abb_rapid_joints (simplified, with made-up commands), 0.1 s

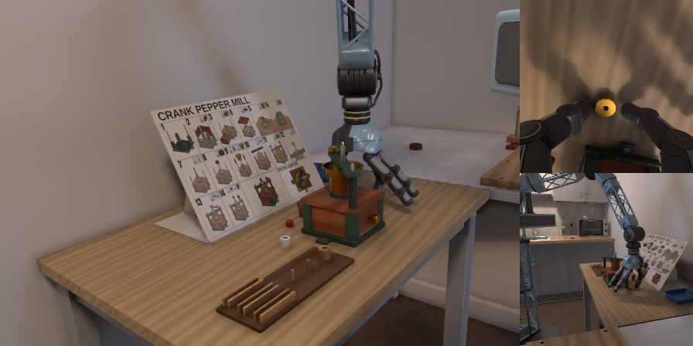R joints -40 67 -27 91 49 35 105, 722 249 847, 0 1 -100, -50 -87 0, 36, tips 0 -31 176, 30 125 157, 0 29 178, -30 124 157. Torso joints 692. Base. Camera -302 478 1212, 96 0 -28, -2 -100 -6
MoveAbsJ [-39.7,67.5,-27.4,90.7,49.3,34.6,104.8], v10, fine, tool0;
g_MoveTo 36.0;
Set_thumb [0.0,-30.6,175.8];
Set_index [30.3,124.6,157.0];
Set_middle [0.0,28.7,177.9];
Set_ring [-30.3,124.2,157.2];
Set_torso [692.0];
Set_base [0.0,0.0,0.0];

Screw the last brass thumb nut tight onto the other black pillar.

MoveAbsJ [-40.1,68.1,-28.0,90.4,50.5,34.7,104.1], v50, fine, tool0;
g_MoveTo 27.1;
Set_thumb [0.0,-25.6,175.8];
Set_index [30.3,125.1,156.7];
Set_middle [0.0,23.6,177.9];
Set_ring [-30.3,124.0,157.5];
